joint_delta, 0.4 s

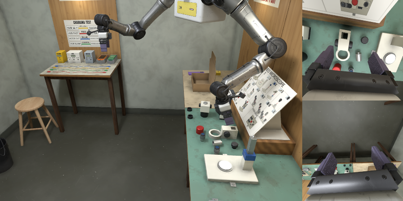R joints 35 25 -26 95 -141 114 51, 541 -253 1204, 1 0 -100, -39 -92 -1, 94. L joints -40 34 0 105 21 -84 -21, 83 452 936, -32 20 -92, 53 85 0, 94. Torso joints 667. Base. Camera 836 1172 1587, -34 -80 -49, -91 41 -3

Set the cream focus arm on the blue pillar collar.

R500500500500500499500500 L538443447405432555506500 B500500500
